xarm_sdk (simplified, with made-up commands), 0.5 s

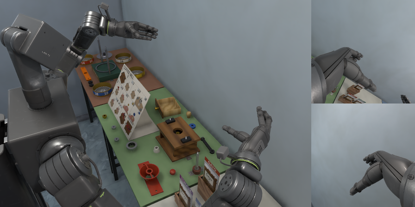R 524 -291 619, 26 96 -6, 89 -21 41, 81, tips 13 -10 103, 18 89 104, 3 90 105, -11 90 102, -24 88 86. L 449 158 723, 44 -88 -18, -87 -46 15, 81, tips 13 10 103, 18 -89 104, 3 -89 105, -11 -90 102, -24 -88 86. Base. Camera 113 -698 1058, 31 76 -57, 91 -41 -5
right.set_servo_cartesian([523.7, -290.7, 618.8, 98.6, -65.7, 157.3])
right.set_gripper_position(850)
right.move_thumb(12.5, -10.3, 103.3)
right.move_index(17.8, 89.0, 104.3)
right.move_middle(3.3, 89.6, 105.3)
right.move_ring(-10.6, 89.9, 102.2)
right.move_little(-23.6, 87.8, 85.8)
left.set_servo_cartesian([449.4, 157.7, 723.2, 139.3, -76.6, -22.2])
left.set_gripper_position(850)
left.move_thumb(12.6, 10.3, 103.3)
left.move_index(17.7, -89.0, 104.3)
left.move_middle(3.3, -89.5, 105.3)
left.move_ring(-10.6, -90.1, 102.1)
left.move_little(-23.7, -87.9, 85.8)
base.move(0.0, 0.0, 0.0)

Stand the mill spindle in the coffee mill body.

right.set_servo_cartesian([522.4, -285.9, 620.5, 98.9, -65.5, 157.1])
left.set_servo_cartesian([448.1, 163.1, 723.1, 138.9, -76.7, -21.8])
base.move(0.7, -0.5, 0.0)
